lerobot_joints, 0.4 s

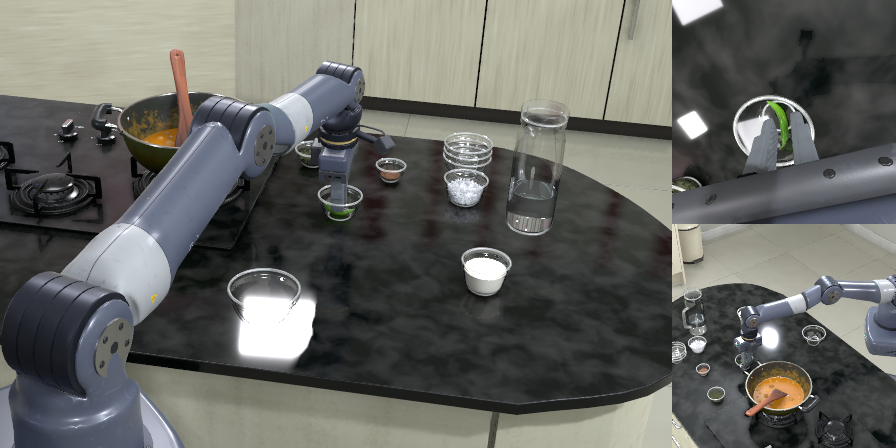R joints -29 80 12 1 81 -104, 685 354 25, 10 7 -99, -72 -68 -12, 17. Torso joints 504. Camera -256 -894 861, 52 70 -49, 81 -58 4
{"j1.pos": -29.3, "j2.pos": 80.4, "j3.pos": 11.6, "j4.pos": 0.5, "j5.pos": 80.7, "j6.pos": -104.1, "grip.pos": 16, "t1.pos": 504.4}

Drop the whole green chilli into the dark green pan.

{"j1.pos": -29.5, "j2.pos": 81.5, "j3.pos": 9.7, "j4.pos": 0.5, "j5.pos": 81.6, "j6.pos": -103.8, "grip.pos": 16, "t1.pos": 504.4}
